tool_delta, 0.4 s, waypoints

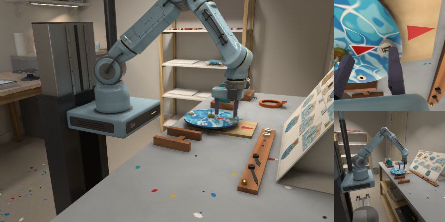R 232 305 925, 0 100 0, 91 -1 -42, 54. Base. Camera 364, 0 30 95, 100 1 0

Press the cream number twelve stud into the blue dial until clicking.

R501491510497500500500 B500500500
